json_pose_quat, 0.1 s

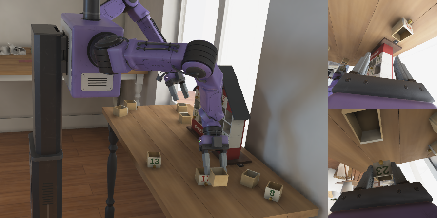R 421 -387 867, -9 -57 -82, 99 -15 0, 49. L 545 241 927, 24 -52 -82, 91 41 1, 66. Base. Camera -223 -1455 1505, 35 88 -33, 93 -34 9
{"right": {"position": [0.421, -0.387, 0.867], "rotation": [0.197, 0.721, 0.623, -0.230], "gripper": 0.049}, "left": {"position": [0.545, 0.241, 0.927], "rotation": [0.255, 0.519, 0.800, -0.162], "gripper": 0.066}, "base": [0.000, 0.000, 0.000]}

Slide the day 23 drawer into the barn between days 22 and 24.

{"right": {"position": [0.431, -0.349, 0.868], "rotation": [0.223, 0.643, 0.703, -0.205], "gripper": 0.039}, "left": {"position": [0.569, 0.279, 0.899], "rotation": [0.235, 0.603, 0.738, -0.189]}}
